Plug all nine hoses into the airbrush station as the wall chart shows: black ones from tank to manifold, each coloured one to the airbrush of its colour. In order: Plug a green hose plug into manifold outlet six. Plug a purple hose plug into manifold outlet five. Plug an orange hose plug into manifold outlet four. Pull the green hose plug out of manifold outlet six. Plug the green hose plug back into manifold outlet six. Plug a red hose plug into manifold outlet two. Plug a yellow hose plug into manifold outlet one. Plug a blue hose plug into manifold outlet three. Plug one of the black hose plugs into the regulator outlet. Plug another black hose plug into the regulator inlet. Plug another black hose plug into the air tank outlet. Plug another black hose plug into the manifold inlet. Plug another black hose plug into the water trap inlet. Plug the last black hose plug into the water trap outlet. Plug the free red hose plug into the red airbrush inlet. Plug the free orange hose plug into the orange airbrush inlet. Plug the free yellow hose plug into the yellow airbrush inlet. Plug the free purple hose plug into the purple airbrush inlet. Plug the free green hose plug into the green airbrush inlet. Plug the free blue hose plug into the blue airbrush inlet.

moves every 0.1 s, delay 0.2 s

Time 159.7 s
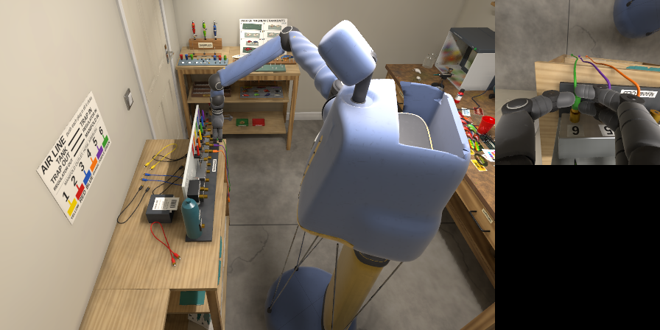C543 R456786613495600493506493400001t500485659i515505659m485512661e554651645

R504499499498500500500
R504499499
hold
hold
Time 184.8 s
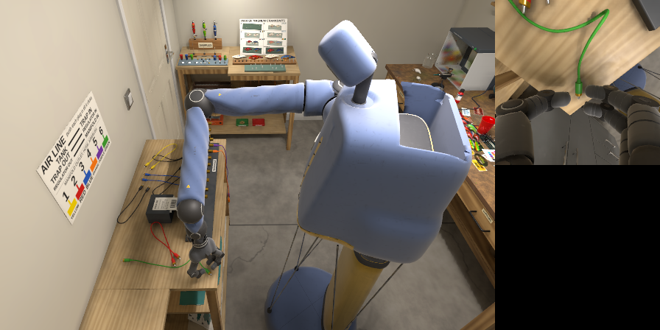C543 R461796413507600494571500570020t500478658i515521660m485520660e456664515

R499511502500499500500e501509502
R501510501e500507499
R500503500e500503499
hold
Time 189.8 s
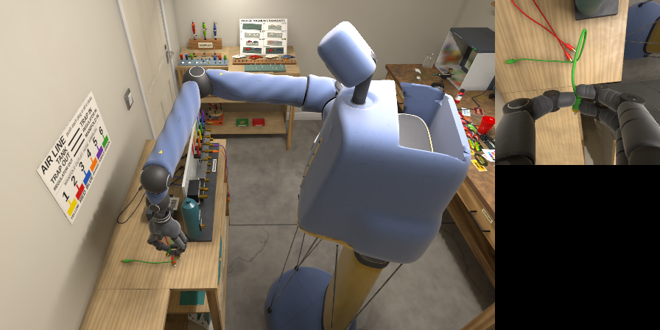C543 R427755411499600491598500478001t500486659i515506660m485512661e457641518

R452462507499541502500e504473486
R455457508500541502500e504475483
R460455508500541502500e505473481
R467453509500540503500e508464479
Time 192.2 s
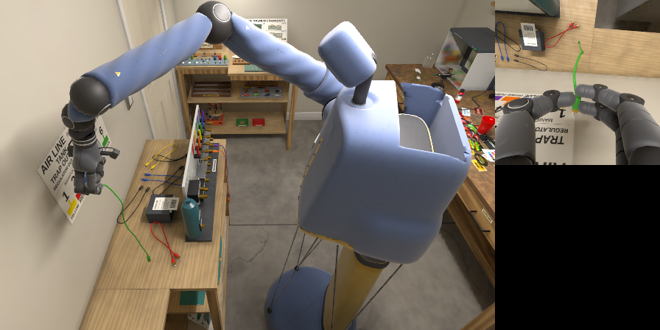C543 R385674417483598499504500400001t500486659i515506661m485512661e479580495

hold
hold
hold
R503498500
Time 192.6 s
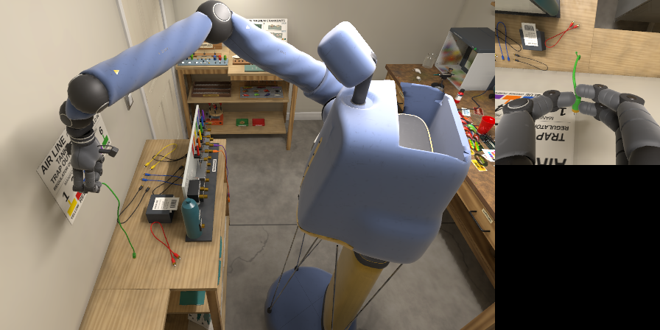C543 R385673417483599499504500400001t500486659i515506661m485512661e479580495

R503498500
R502498500
hold
hold
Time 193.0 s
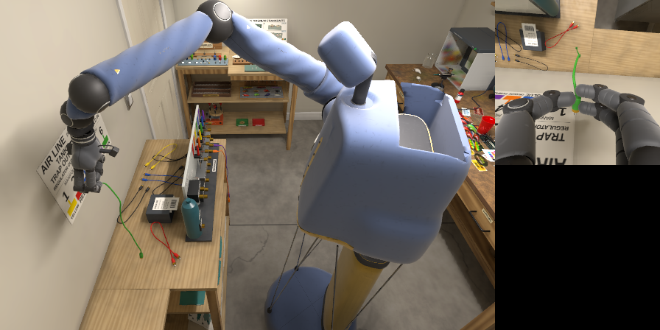C543 R385673417483599499504500400001t500486659i515506661m485512661e479580495

hold
hold
hold
hold
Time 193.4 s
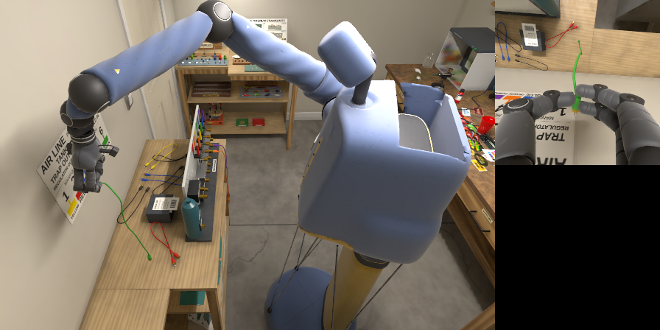C543 R385673417483599499504500400001t500486659i515506661m485512661e479580495

hold
hold
hold
hold
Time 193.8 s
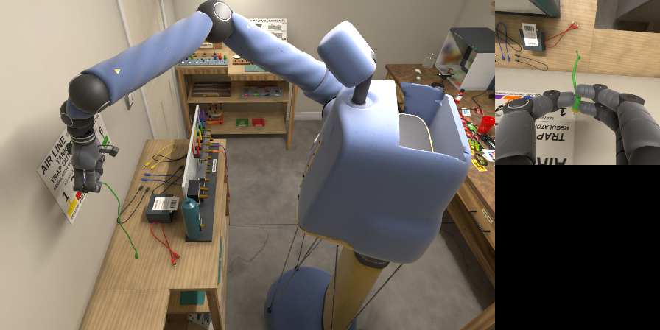C543 R385673417483599499504500400001t500486659i515506661m485512661e479580495

R510498500
R520498500
R531498501
R538499502t500515490i500487492m500487493
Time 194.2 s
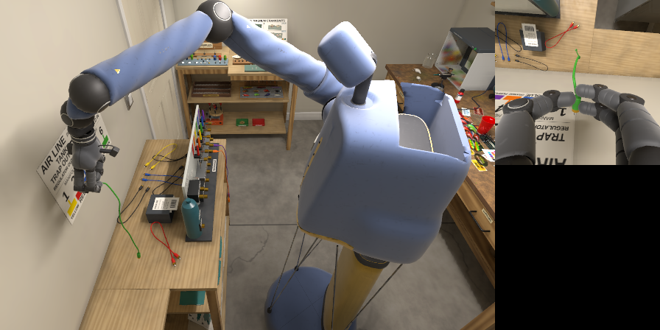C543 R386673417483599499504500400001t500486659i515506661m485512661e479580496

R544499502
R548499501t500517489i500486491m500486492e507489523
R554498500500499499500t500519488i500484491m500484491e513482521
R561498500t500519487i500484490m500484490e519476519
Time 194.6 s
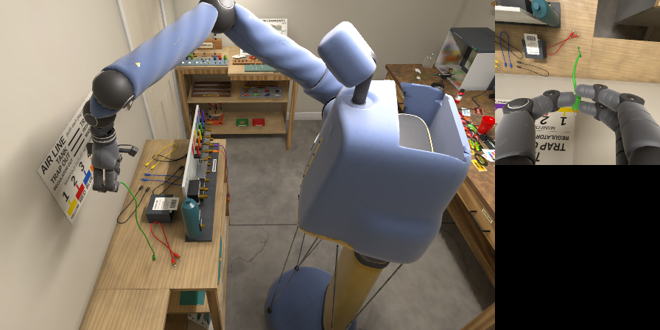C543 R401673418482598499503500400001t500486659i515506661m485512661e481576506

R571499502500499498500e518479523
R580499506i500484490e515485529
R583500516500500497500e514490538
R581501526e514493544
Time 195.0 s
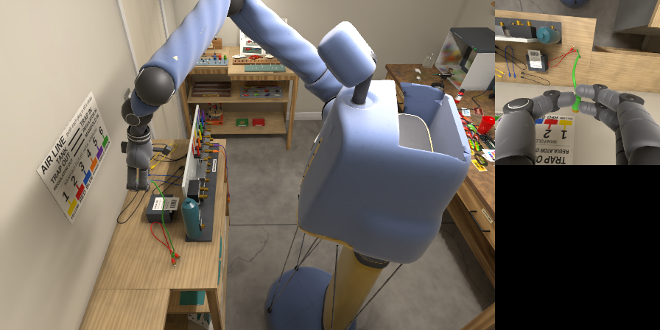C543 R426673419482598499505500400001t500486659i515506661m485512661e488566516

R573501536500500497500e515495549
R564501543500499496500e517497552
R556502548e519500554
R550502550501499496500e521502555
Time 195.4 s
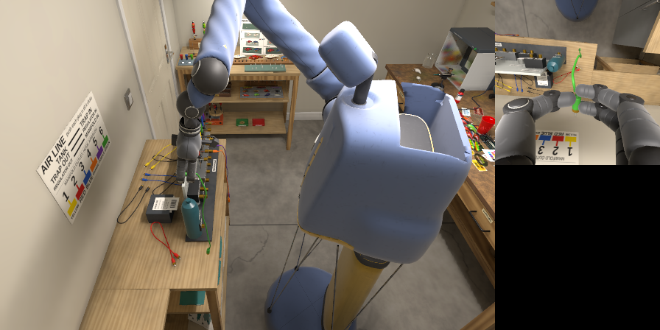C543 R458674430483598499505500400001t500486659i515506661m485512661e495562535

R545503557501500496500e525505560
R540503564501500496500e531508567
R530503569e536512570
R520503571501500497500e539516570
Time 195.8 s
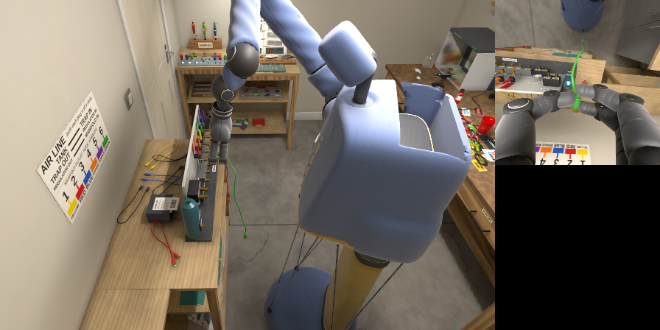C543 R479675453485599499506500400001t500486659i515506661m485512661e504561559

R512503572501499497500e542520568
R505503573501499497500e545523566
R501503574501500497500e548527563
R500503575e551529558
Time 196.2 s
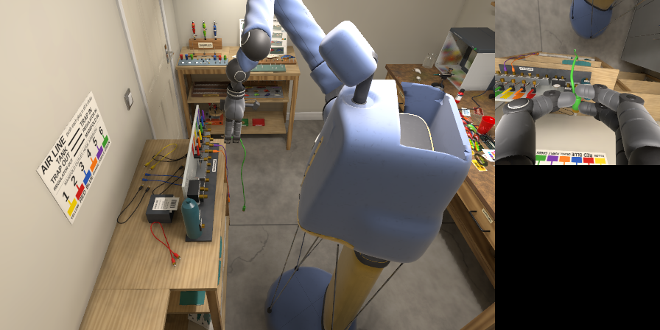C543 R487677484488599498507499400001t500486659i515506661m485512661e519568589

R501503577502500498500e553531554
R501503581e556533551
R501503583502500498500e556535547
R500505586501500498500e557537542
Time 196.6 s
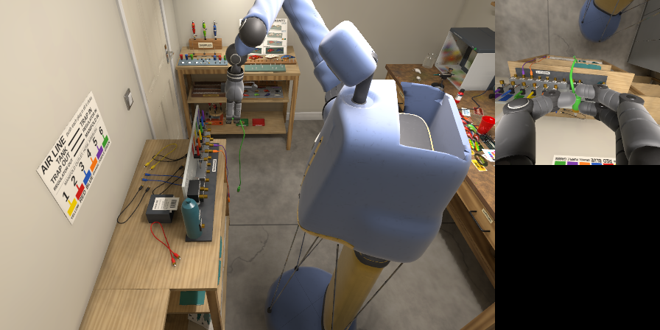C543 R486679516491600498507499400001t500486659i515506661m485512661e540579614

R500508590e560533534
R500513590502500499500e559524525
R501521586502500499500e552520518
R501530578502500499500e541524516
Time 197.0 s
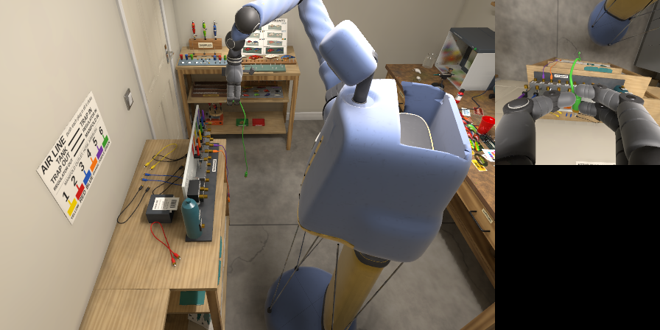C543 R485681548493600497508498400001t500486659i515505661m485512661e564594633

R501539568502500499500e529532516
R500546559e520537516
R500551552e515537514
R501556547501500500500e513535512
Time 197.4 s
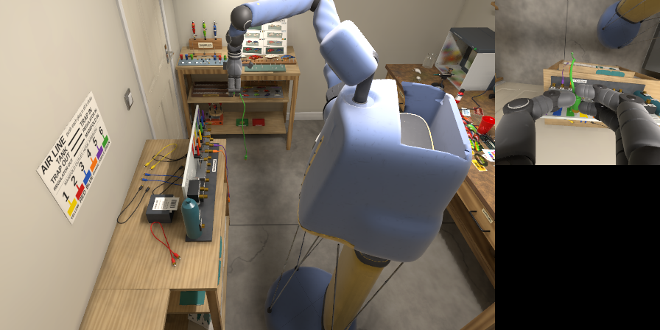C543 R484694586495600497508497400001t500486659i515505661m485512661e581604641

R501562542e509534510
R499570535501500500500e502533509
R496579526e493530507
R492580516e484527505
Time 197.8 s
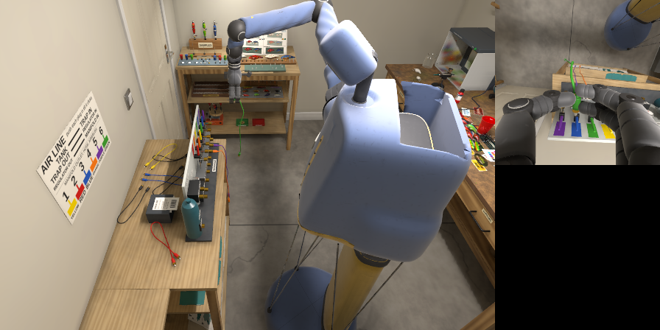C543 R483714604496600496508497400001t500486659i515505660m485512661e586618646

R487575508501501501500e476523503
R485567503e472520501
R486558501500500502500e475517500
R488551500
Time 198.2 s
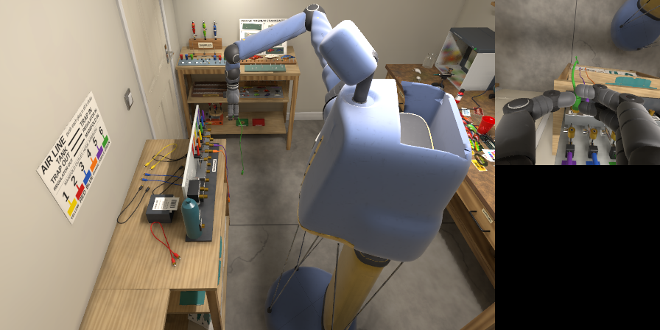C543 R478750614497600497508497400001t500486659i515505661m485512661e578628647

R492546500
R493542500
R489535500e486527501
R485525499e488531501
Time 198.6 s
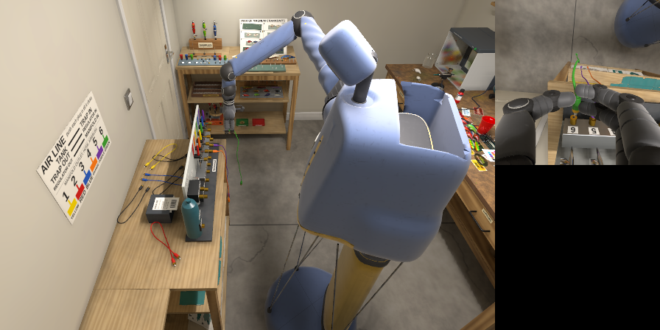C543 R473773614497600496508496400001t500486659i515505660m485512661e566635646

R483516499e489529500
R485507499m500484491e490518499
Rt500517489i500486492m500486492e496509500
R499498499t500514491i500488493m500488493
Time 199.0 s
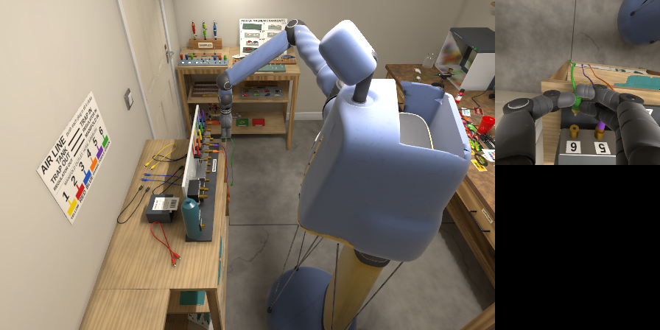C543 R467785614496600496508497400001t500486659i515505660m485512661e560645646

hold
R501499499
hold
hold
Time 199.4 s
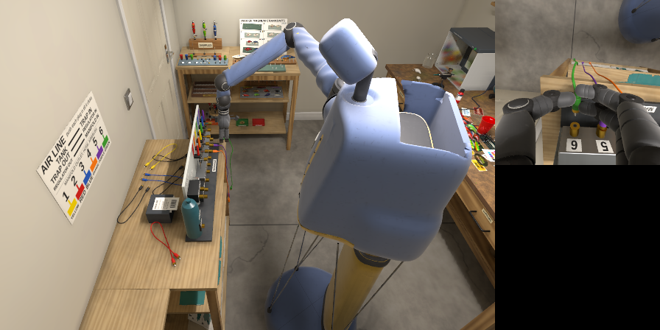C543 R465786614496600496508497400001t500486659i515505661m485512661e559647646

R499499498
R499499498
hold
hold
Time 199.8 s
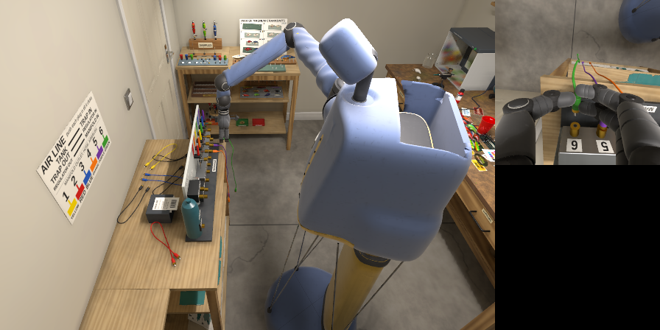C543 R465786614496600496508497400001t500486659i515505661m485512661e559647646

hold
hold
hold
hold
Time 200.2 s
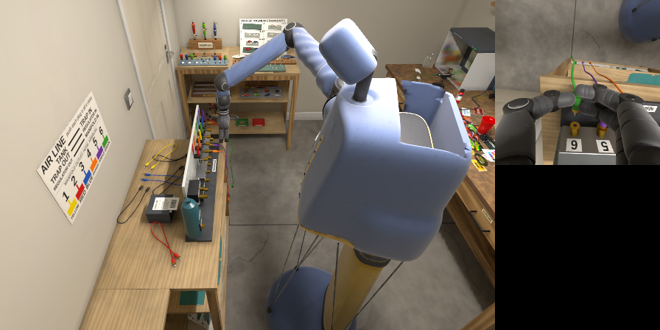C543 R464786614496600496508497400001t500486659i515505661m485512661e558647646

hold
hold
R495499497500501499500
R491499496e488507497
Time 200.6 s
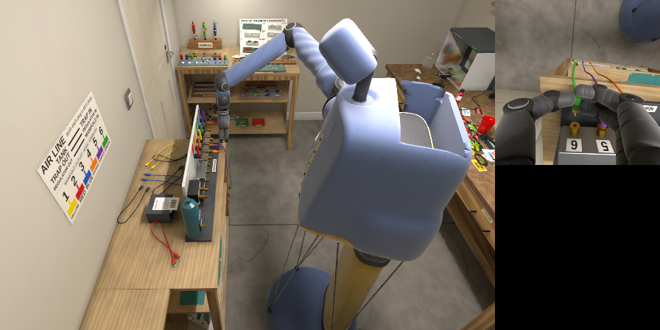C543 R464786614496600496508497400001t500486659i515505661m485512661e558647646

R488499497e489512497
R489499499e492511498
R491499499e492507498
R493498499500500500500
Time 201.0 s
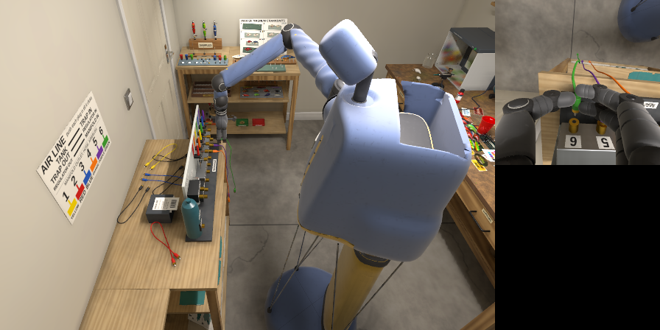C543 R461786613497600496507497400001t500486659i515505661m485512661e555649645

R496499499497500500500
R497498499495500500500
R498498499493500500500t500516489i500486491m500486492
R498498499493500500500t500518488i500485490m500485491
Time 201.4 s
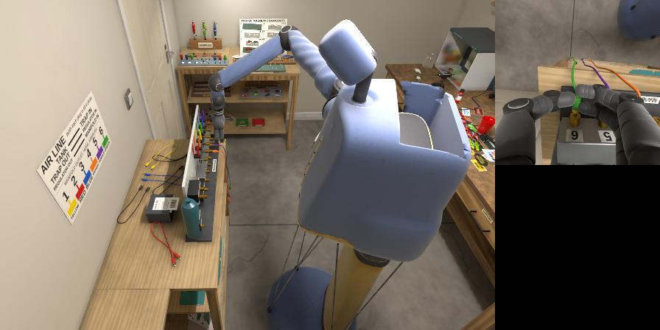C543 R458786613497600495507495400001t500486659i515506661m485513661e553650644

Rt500520486i500484489m500483490
Rt500520487
hold
hold
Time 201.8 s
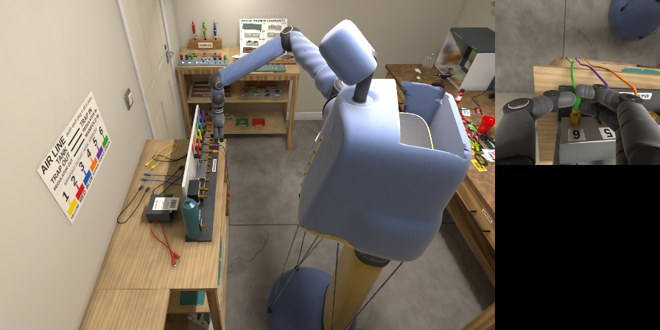C543 R458786613498599486507487401001t500486659i515506661m485513661e554652645

hold
hold
hold
hold
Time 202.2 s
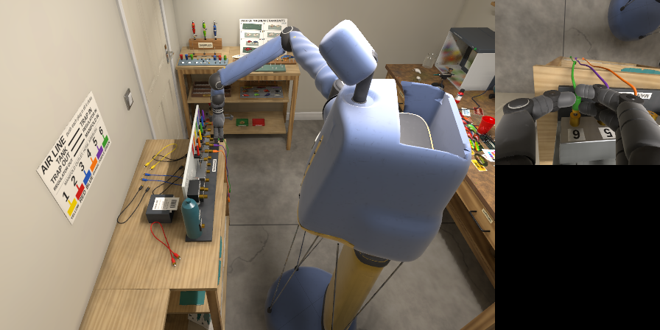C543 R458786613497599486507487401001t500486660i515506661m485513661e555652645

hold
hold
R496497499500500498500
R494497499500499497500
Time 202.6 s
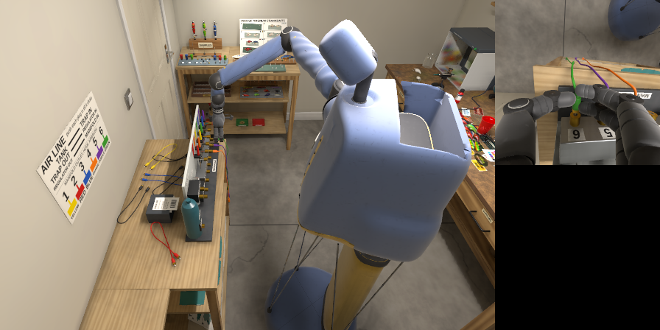C543 R458786613497599486507486401001t500486660i515506661m485513661e555652645

R492498498503499498500
R492498498506500501500
R493498498507500502500
R495498498506500502500
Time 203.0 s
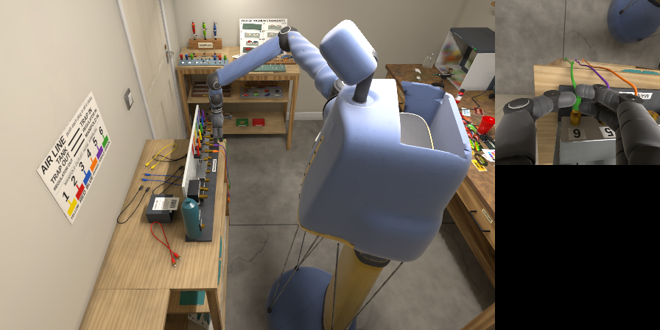C543 R457786613500599487507487401001t500486660i515506661m485513661e551651644

R496498498501500501500
R496498499496500501500
hold
R496498499500500500500
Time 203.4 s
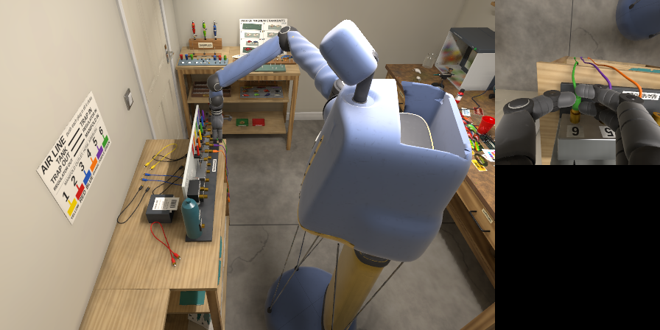C543 R456786613497600494507494400001t500486660i515506661m485513661e551651644

R496498498
hold
hold
hold
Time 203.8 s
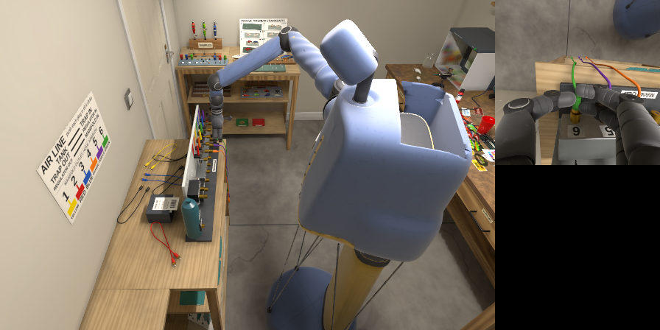C543 R456786613497600491507491401001t500486660i515506661m485513661e552652644

hold
hold
hold
hold
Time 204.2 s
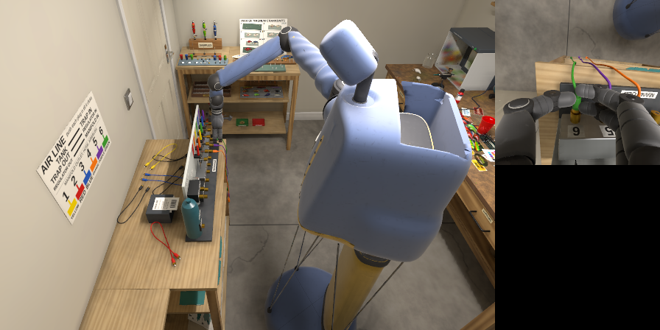C543 R456786613497600491507491401001t500486660i515506661m485513661e552652644

hold
hold
R498498498t500519487
R500498499t500513491i500491493m500489493
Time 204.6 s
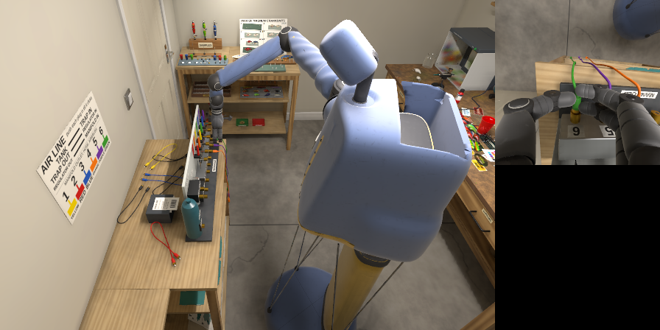C543 R456786613497600491507491401001t500486660i515506661m485513661e552652644

Rt500501496i500505497m500500497
Rt500491500i500512499m500508499
R500498498t500489501i500514499m500510500
R501497498t500489502i500514500m500510500
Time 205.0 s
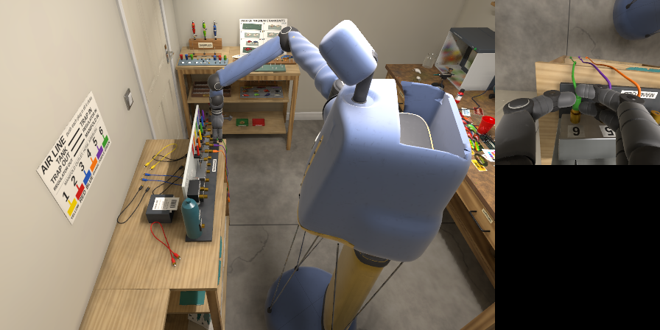C543 R456786613497600491507491401002t500486659i515507661m485513660e553652644

R505491497t500496500i500508501m500505501
R509483495500499500500t500500499i500503500m500501500
R514470485500496500500m500499500e511487502
R517459473500494499500i500499500
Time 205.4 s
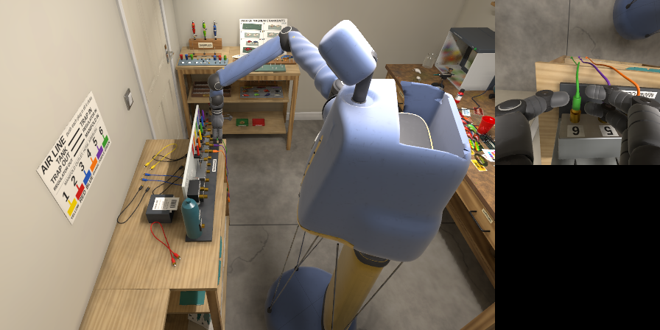C543 R456785613497600491507491401025t500475660i515522660m485523660e554651645

R516451459501490500500
R516450449501487500500
R514451442500486499500e495479497
R512452440500486499500e489477495
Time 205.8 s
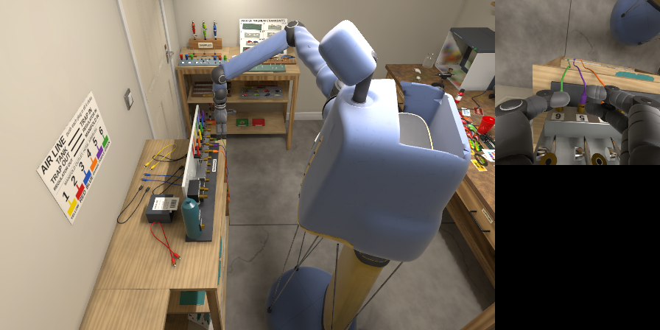C543 R462773606497600491513492401024t500476659i515522660m485523660e560645646

R512452439500485499500e485477493
R512452439500485499500e481477491
R512451438500485499500e479475490
R512452438499485499500e476473487
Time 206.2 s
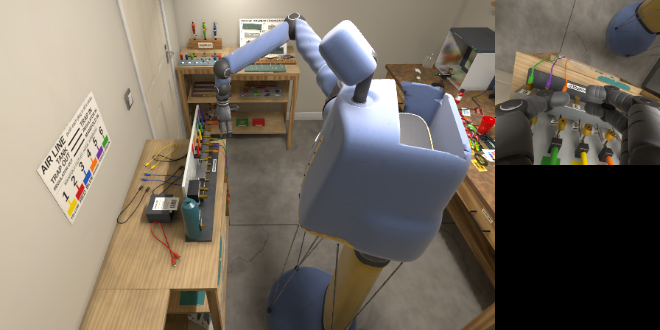C543 R469750580497600492536494407023t500476659i515522660m485522660e557635644

R509453436499485499500e471472484
R504456435500485499500e464468479
R496463432500485499500e454471473
R486470431499485500500e449473467
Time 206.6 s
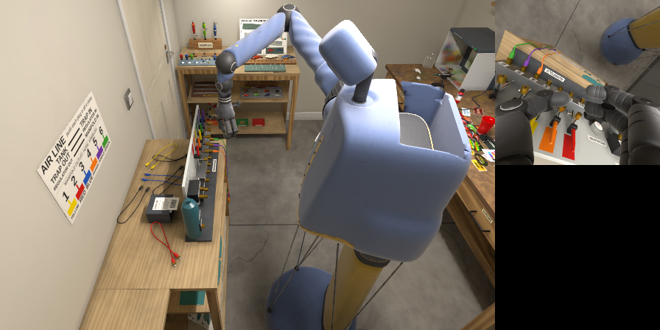C543 R475731555498600492555494416023t500476659i515522660m485522660e547623638

R476480430499485500500e442478461
R468488431499485500500e438484455
R461494432499485500500e438491453
R458497434499485500500e441495450
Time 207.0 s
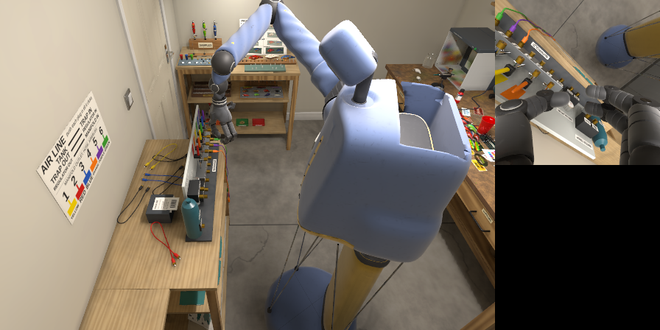C543 R470718527499600493571495430023t500476659i515522660m485522660e524610622

R458499435499485501500e445497448
R458499435499485502500e450497446
R458499434499485502500e453499443
R458500434499485502500e456501440
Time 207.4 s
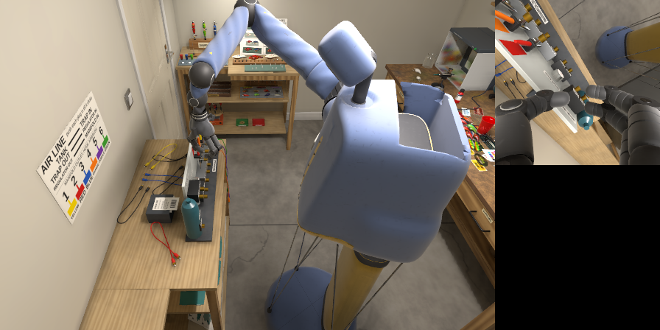C543 R454717499502600493585495447023t500476659i515522660m485522660e499606599

R457499434499485502500e460501439
R457499434499486502500e464501437
R457500435499486502500e468502435
R457500434499485502500e471503432
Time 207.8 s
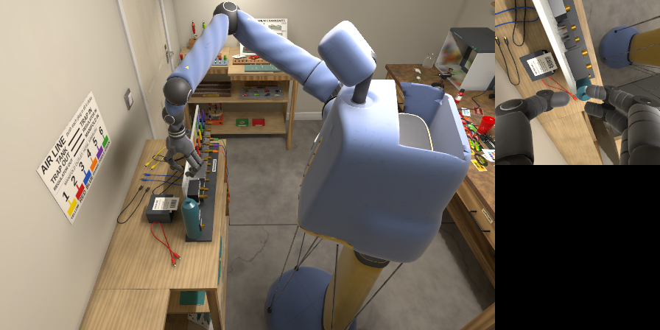C543 R439717475502600493593495465023t500476659i515522660m485522660e481604572

R457500434499485502500e474504430
R459504435499485503500e478506429
R467519440499485503500
R477537447499485502500
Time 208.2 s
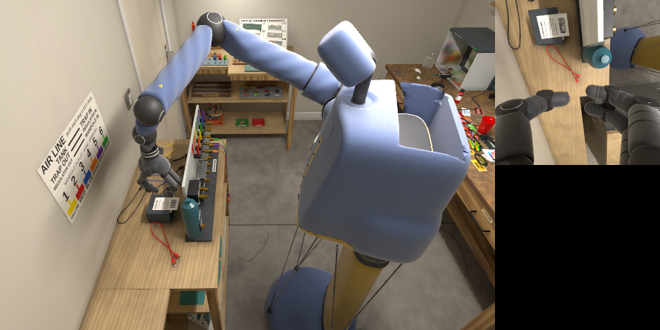C543 R420717444504600493599495488023t500476659i515522660m485522660e470604542

R493555464499486502500
R507566480499486503500
R517572493499485503500e488541495
R522572498499485502500e490540499
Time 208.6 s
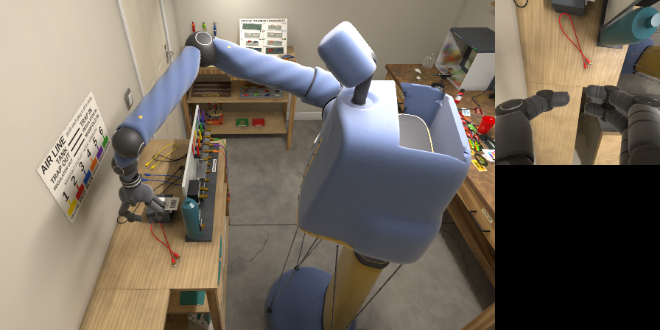C543 R411732423504600493599496509023t500476659i515522660m485522660e463613518

R524573500498486501500e491541500
R523571500498486501500
R519565500499488501500
R516556499499490501500
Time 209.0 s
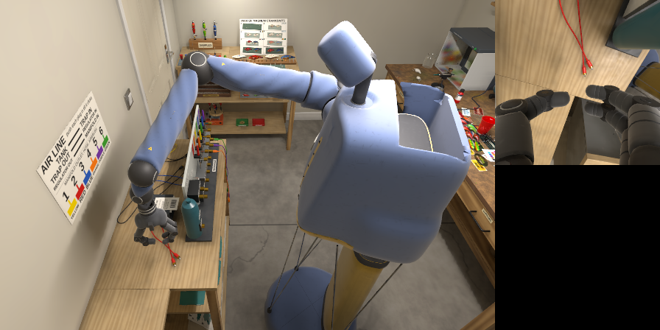C543 R418762421504600493595498530023t500476659i515522660m485522660e459629516

R510542499499493501500
R507530500500496501500
R504515500
hold
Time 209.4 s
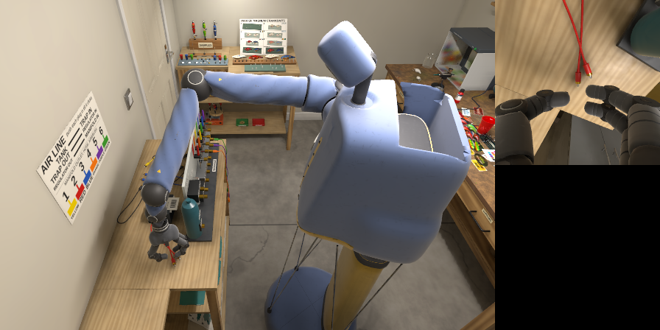C543 R424786421505600492590499544023t500476659i515522660m485522660e456644514

hold
hold
R502506495
R504514490499499501500t500503499i500498499m500498499
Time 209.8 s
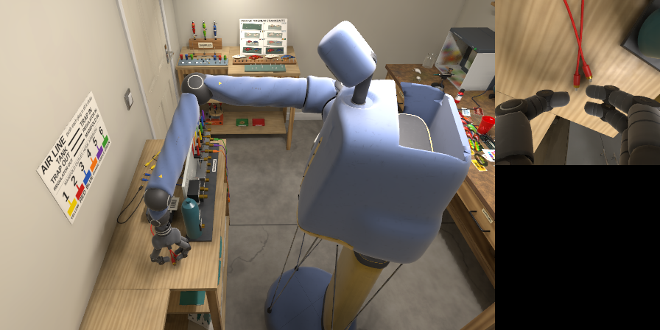C543 R425790422504600493589500545023t500476659i515522660m485522660e456647513

R505519488499498501500t500502500i500499500m500498500
R504519491500498500500t500504498i500497499m500497499e499522492
R501518499t500507497i500494498m500494498
R497517507t500499501i500500501m500500501
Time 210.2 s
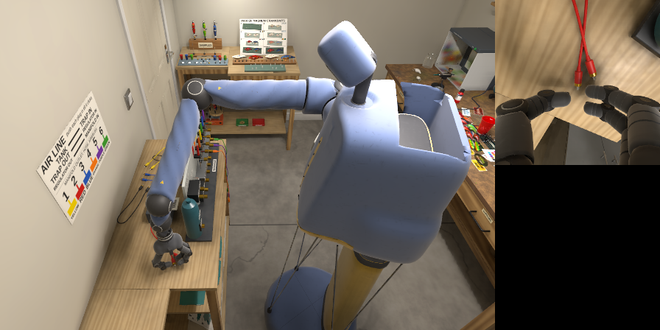C543 R426797418504600492588500547020t500478658i515521660m485521660e456651511

R494509514m500501501e501517514
R492502519t500496502e501511518
R491498521e501503517
R491498519i500502501e501496511
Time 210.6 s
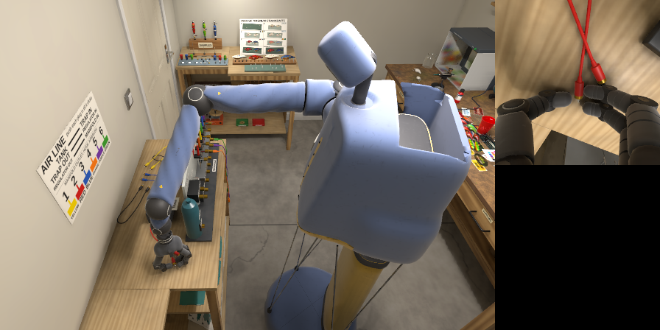C543 R424803421505600492588500547018t500479659i515519659m485520660e456658512

R494499514e500499508
R494498510e500500506
R498500505
R500499501500499501500
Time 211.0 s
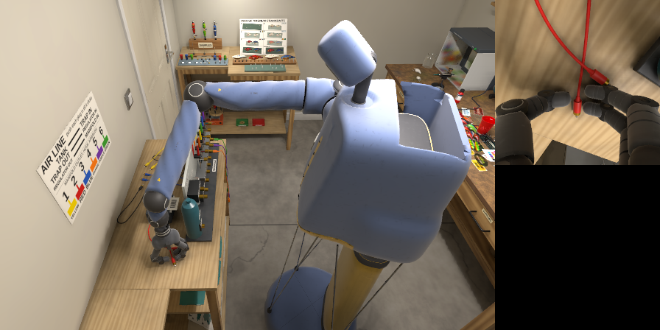C543 R420802429504600492588500547019t500478658i515520660m485520660e456657518

hold
R501499499500500500500
R501498499
R503495495
